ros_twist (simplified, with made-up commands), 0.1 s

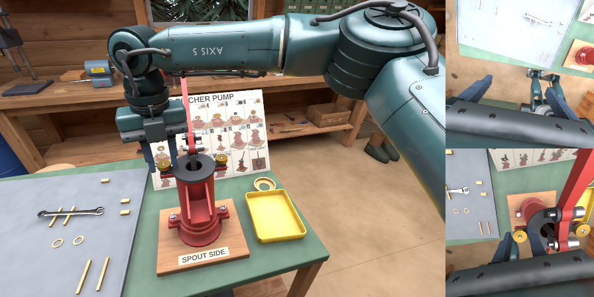R 458 37 247, 0 -1 -100, 14 -99 1, 33. L 346 388 397, 0 0 -100, 0 -100 0, 110. Base. Head -11 34. Camera 116 -18 506, 81 -16 -57, -20 -98 0

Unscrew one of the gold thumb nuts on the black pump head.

right_twist: {linear: {x: 0.000, y: -0.006, z: -0.002}, angular: {x: 0.00, y: -0.04, z: -2.13}}
right_gripper: {position: 0.033}
left_twist: {linear: {x: 0.000, y: 0.000, z: 0.000}, angular: {x: 0.00, y: 0.00, z: 0.00}}
left_gripper: {position: 0.110}
cmd_vel: {linear: {x: 0.000, y: 0.000}, angular: {z: 0.00}}
head: {pan: 0.00, tilt: 0.00}
